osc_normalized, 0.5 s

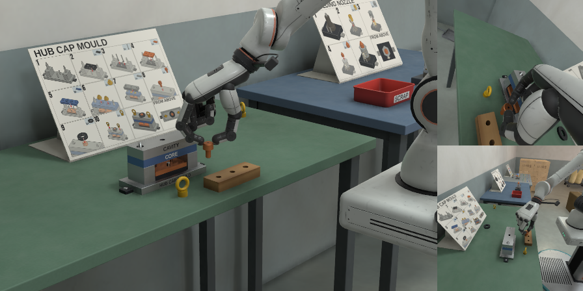R 496 236 96, 1 5 -100, 68 73 5, 6, tips 25 47 155, 26 84 157, 9 64 89, -14 61 80, -31 59 72. Base. Camera -550 1365 608, 63 -71 -32, -75 -67 -1

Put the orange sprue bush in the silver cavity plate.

[0.225, 0.075, 0.179, 0.022, 0.031, -0.482, 1.00, 0.000, 0.000, 0.000, 0.000, 0.000, 0.000, 0.000, 0.000, 0.000, 0.000, 0.000, 0.000, 0.000, 0.000, 0.000, 0.000, 0.000, 0.000]
